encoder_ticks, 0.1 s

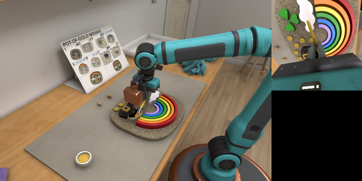R joints -41 -16 119 -6 80 -63, 388 259 100, 3 -11 -99, -96 -27 0, 10. Camera -124 783 645, 61 -55 -57, -65 -76 2
1576,1870,3401,1982,2955,1328,10

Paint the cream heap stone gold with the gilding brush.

1572,1874,3399,1979,2954,1334,6
